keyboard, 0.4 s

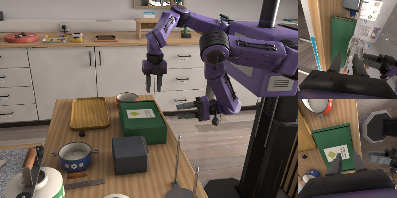R 33 424 1020, 0 100 0, 98 0 19, 35. L 148 509 978, -98 19 2, -19 -98 -4, 35. Base. Camera 603, 1 42 91, 100 -3 0

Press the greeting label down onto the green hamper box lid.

R> r17 w11 L> d1 s2
